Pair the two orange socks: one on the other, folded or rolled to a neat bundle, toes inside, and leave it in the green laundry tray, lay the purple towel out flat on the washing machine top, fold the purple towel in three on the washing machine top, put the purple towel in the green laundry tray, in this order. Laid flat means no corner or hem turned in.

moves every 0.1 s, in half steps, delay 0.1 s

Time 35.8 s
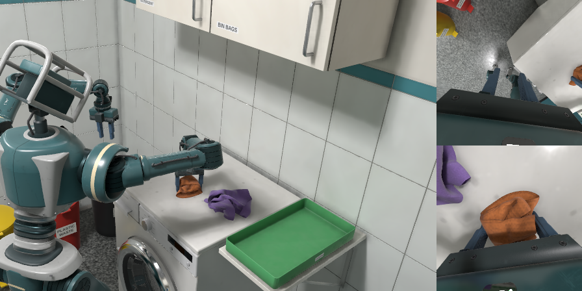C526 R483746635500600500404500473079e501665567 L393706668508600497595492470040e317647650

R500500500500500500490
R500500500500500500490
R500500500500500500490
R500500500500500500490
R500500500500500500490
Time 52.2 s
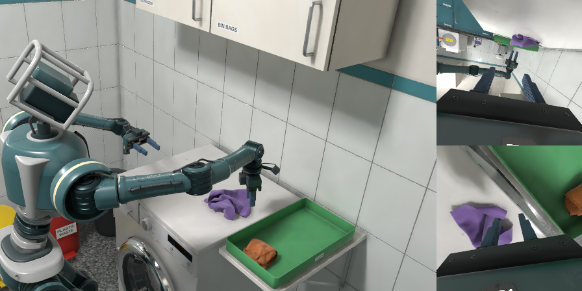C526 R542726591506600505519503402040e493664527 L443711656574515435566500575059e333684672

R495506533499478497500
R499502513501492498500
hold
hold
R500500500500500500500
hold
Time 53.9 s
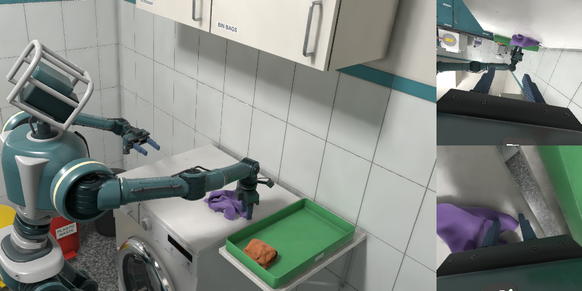C526 R540746597505600505533503406034e489677539 L443711656574515435566500575059e333684672

R496498498
R497498497500500500490
R498500499500500500493
R498500499500500500495
hold
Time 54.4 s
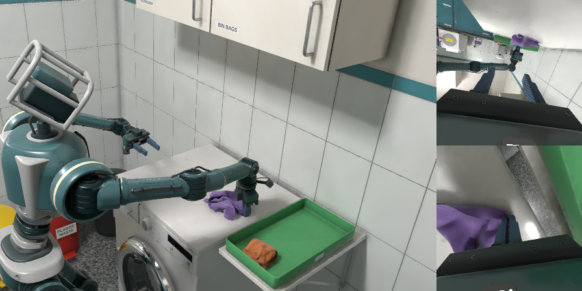C526 R540746596505600505533503406004e489676538 L443711656574515435566500575059e333684672

hold
hold
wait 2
R487456505503512503500 L500502500
R473412512508524506500e514444467 L500504500e498500499
R467388516511528505500 Le500496500
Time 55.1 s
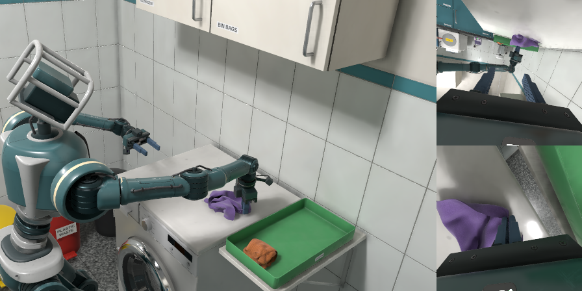C526 R537737598504600507525506403004e491670534 L444711656574515435566500575059e333684672

R468392514508528506500 L498504499
R469394517508528506500
R466394518510530507500 L500504500
R459396519510530507500
R454398521510528507500
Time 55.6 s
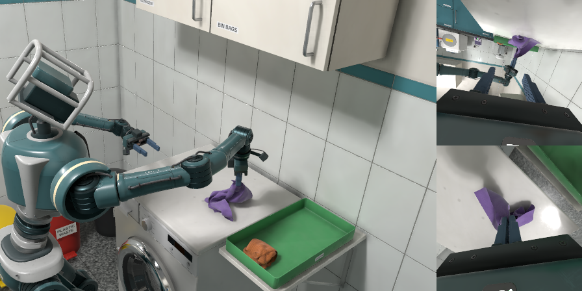C526 R529712602502599515500515401004e492659528 L443712656574515435566500575059e333684672

R448402523508528506500
R445404526508528506500
R444406528510528507500
R445406526510528507500 L500498500
R443406525510528507500e480450506
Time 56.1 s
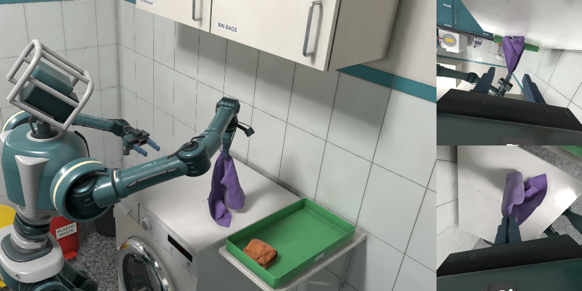C526 R515686608502597523474523406004e490647526 L443712656574515435566500575059e333684672

R442406527508530506500
R442406527508530506500
R445406526510528507500 L500498500
R445406526510528507500 L500498500
R445406526510528507500 L500498500
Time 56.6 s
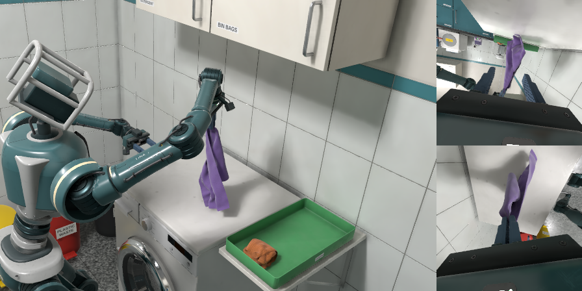C526 R501661616504595530449528419004e483634529 L443711656574515435566500575059e333684672

R445406526508528506500 L500498500
R445406526508528506500 L500498500
R448410525508528506500 L500498500
R451420522509524504500
R468448514507516503500
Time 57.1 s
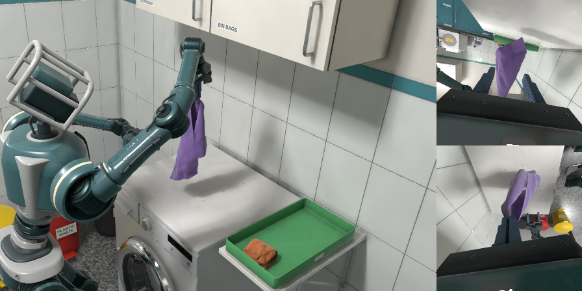C526 R486636622508593536429530437004e472623537 L443711656574515435566500575059e333684672

R486476507504508502500
R499494502
hold
hold
hold
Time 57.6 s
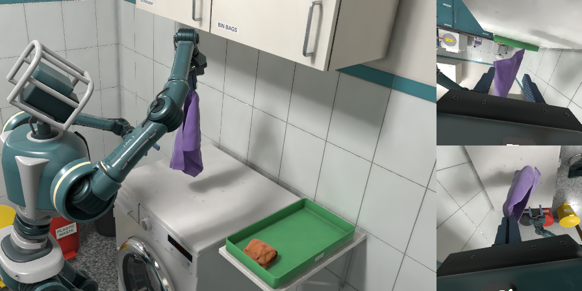C526 R483631624509592538425531442004e468619540 L443711656574515435566500575059e333684672

hold
hold
hold
hold
hold
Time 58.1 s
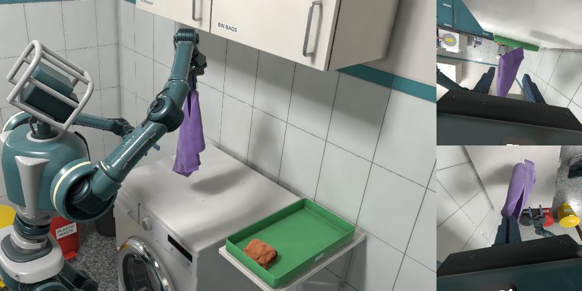C526 R483631624509592538425531441004e468619540 L443711656574515435566500575059e333684672

hold
hold
hold
hold
hold
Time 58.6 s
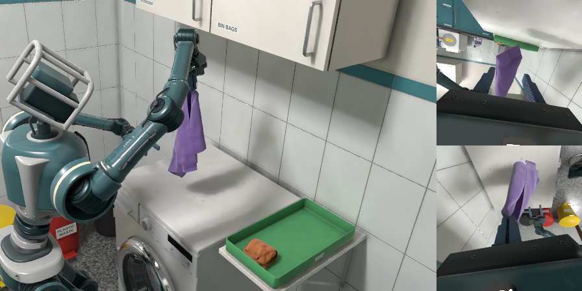C526 R483631624509592538425531441004e468619540 L443711656574515435566500575059e333684672

hold
hold
hold
hold
hold
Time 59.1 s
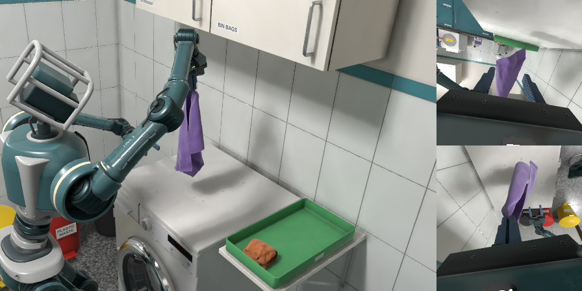C526 R483631624509592538425531441004e468619540 L443711656574515435566500575059e333684672

hold
hold
hold
hold
hold
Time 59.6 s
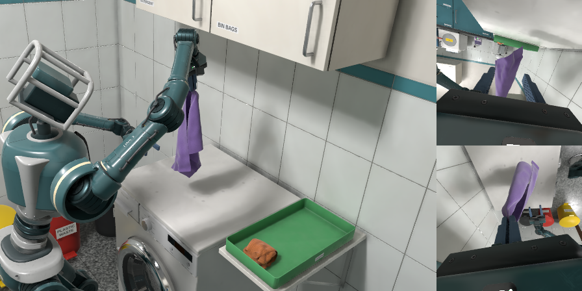C526 R483631624509592538425531441004e468619540 L443711656574515435566500575059e333684672

hold
hold
hold
hold
hold
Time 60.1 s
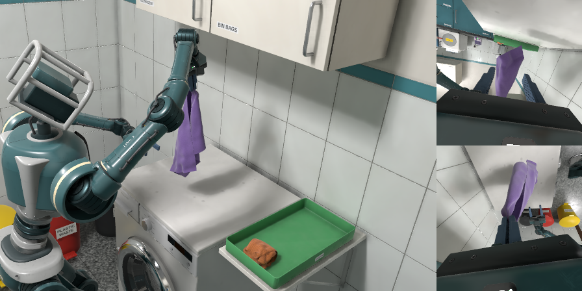C526 R483631624509592538425531441004e468619540 L443711656574515435566500575059e333684672

hold
hold
hold
hold
hold
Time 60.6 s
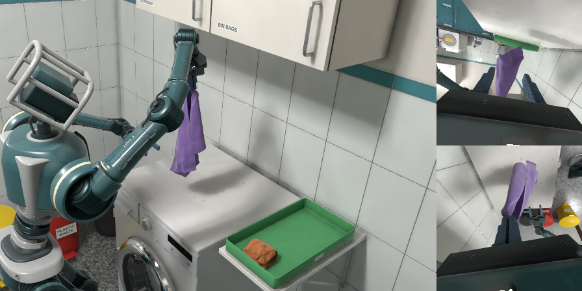C526 R483631624509592538425531441004e468619540 L443711656574515435566500575059e333684672

hold
hold
hold
hold
hold
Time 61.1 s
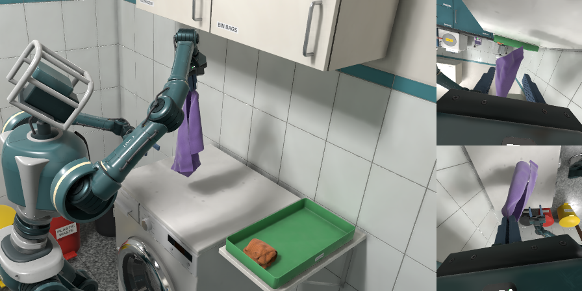C526 R483631624509592538425531441004e468619540 L443711656574515435566500575059e333684672

hold
hold
hold
hold
hold
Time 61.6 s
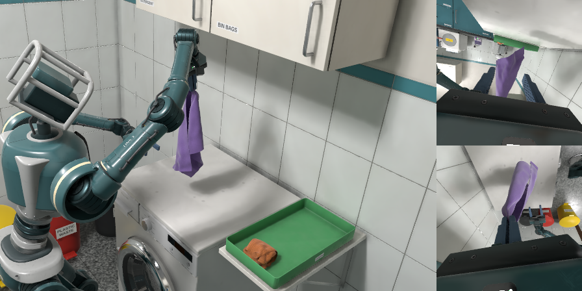C526 R483631624509592538425531441004e468619540 L443711656574515435566500575059e333684672

hold
hold
hold
hold
hold
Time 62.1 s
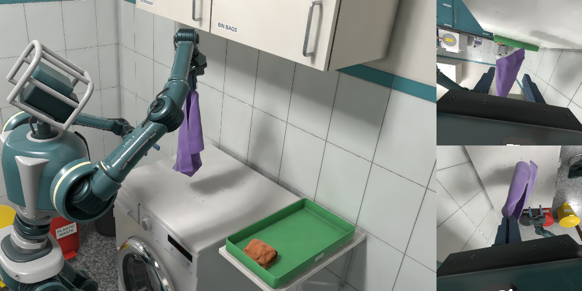C526 R483631624509592538425531441004e468619540 L443711656574515435566500575059e333684672

hold
hold
hold
hold
hold
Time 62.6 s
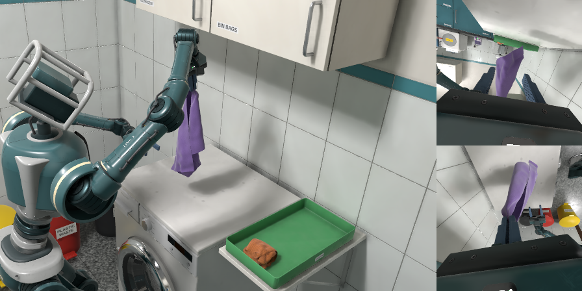C526 R483631624509592538425531441004e468619540 L443711656574515435566500575059e333684672

hold
hold
hold
hold
hold
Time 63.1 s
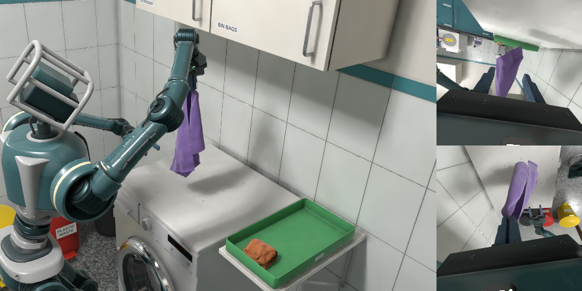C526 R483631624509592538425531441004e468619540 L443711656574515435566500575059e333684672

hold
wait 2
R500500500501520507500 L501500498500496500500
R500500500504538517500 L503500497500494500500
R500502500505546519500e496492494 L503502497500494500500
R500502500505548519500 L504502495500494500500
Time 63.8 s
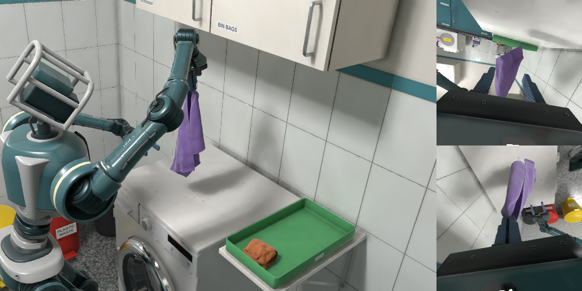C526 R483631624508592538414526456004e467619539 L444711655576515437564500577059e332684672

R500502500505548519500 L504502495500494500500
R500502500505548519500 L503500497500492500500
R500502500505546519500 L503498497500494500500
R500502500505546519500 L504498495500494500500
R500504500505548519500 L506498496500494500500
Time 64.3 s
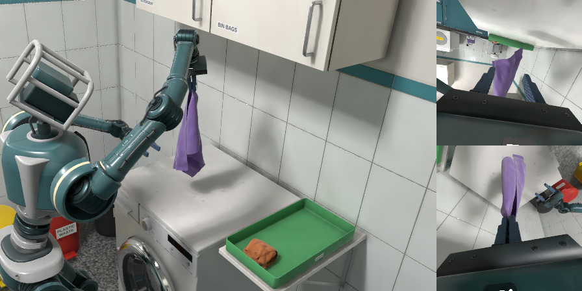C526 R483632624509592538401510498004e467618539 L445711654579515441560500580059e330684672

R500504500505548519500 L504496495500494500500
R500504500505546519500 L504496495500494500500
R500502500505546519500 L504496495500494500500
R500504500505548519500 L503496497500492500500
R500504500505548519500 L503496497500492500500
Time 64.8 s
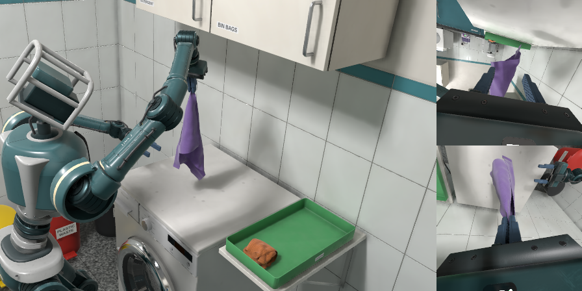C526 R483633624509592538409492541004e467617538 L446710653583515446555500584059e329684672

R500504500505546519500 L504496495500494500500
R500504500505546519500 L504496495500494500500
R500506500505548519500 L506496496500494500500
R500506500505548519500 L504496495500494500500
R500506500505548519500 L504496495500494500500
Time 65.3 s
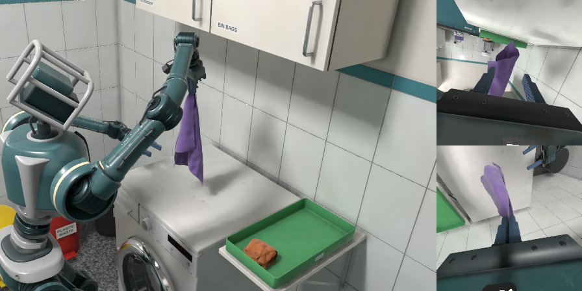C526 R483634624509592538437476574004e467617537 L447709652586515451550500587059e327684671

R500506500505546519500e495492491 L503498497500494500500
R500506500505546519500 L504496495500494500500
R500506500505546519500 L504496495500494500500
R500508500505548519500 L503496497500494500500
R500508500505548519500 L503496497500494500500
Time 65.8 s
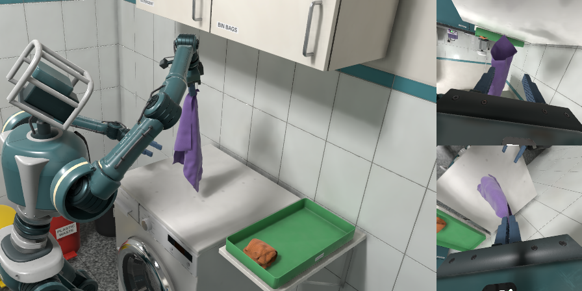C526 R483636624509592538474465590004e466615536 L448708651588515455545500589059e327683671

R498508499505546519500 L504496495500492500500
R500508500505546519500 L504496495501492498500
R500508500505548519500 L504496495500494500500
R500508500505548519500 L506496496500494500500
R500508500505546519500 L506494496500494500500
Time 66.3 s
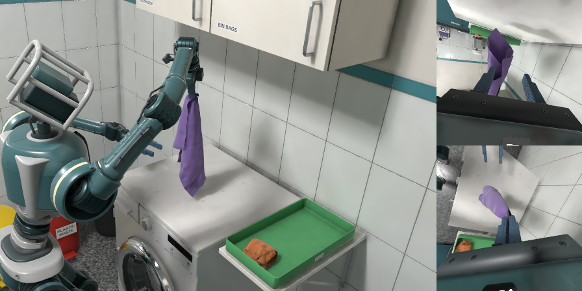C526 R483638624509592538526461588004e466614534 L449707650591515461539500592059e326683671

R501508498504540517500 L503496497500494500500
R500506500503526512500
R500502500502512505500 L501500498
hold
hold
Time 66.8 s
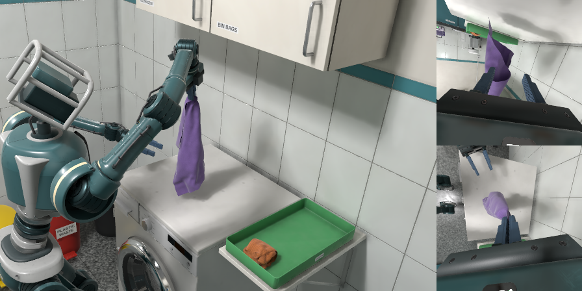C526 R483640624508592538551463578004e466614533 L450707649592515464536500593059e326683671

R500500500500500500500
hold
hold
hold
hold
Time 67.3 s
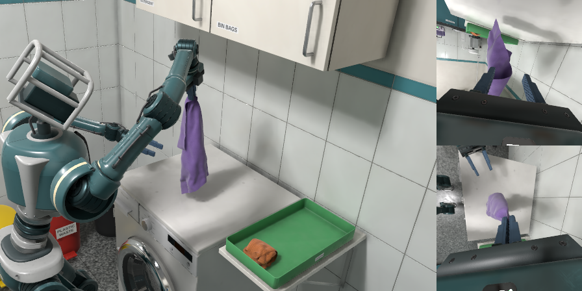C526 R483640624509592538551463578004e466614533 L450707649592515464536500593059e326684671

hold
hold
hold
hold
hold
